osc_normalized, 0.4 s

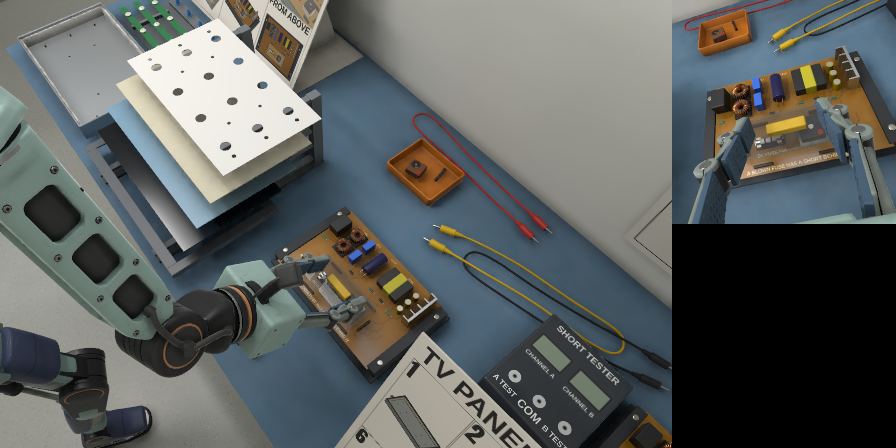R 621 -12 85, 70 31 -64, 40 -92 0, 70. Base. Camera 545 -308 754, 13 50 -85, 97 -26 0

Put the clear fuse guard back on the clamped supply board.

[-0.030, -0.014, 0.205, 0.000, 0.000, 0.000, -0.59, 0.000, 0.000, 0.000]
